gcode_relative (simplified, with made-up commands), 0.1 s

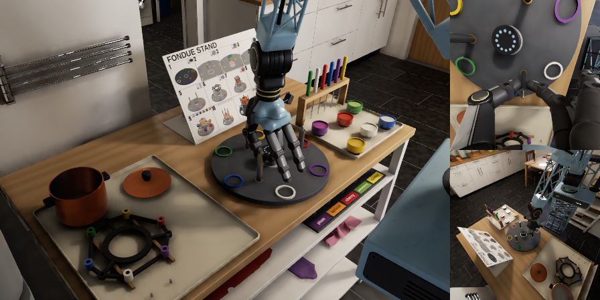R 572 -82 107, 0 0 -100, -99 11 0, 8, tips 0 -20 174, 30 108 170, 0 11 177, -30 110 169. Camera 71 637 727, 55 -61 -57, -74 -67 0

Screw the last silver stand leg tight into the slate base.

G91 G1 X0.0 Y-0.1 Z0.0 A0.0 B0.0 C0.0 S8.6
M100 (middle) 0.0 2.4 0.3
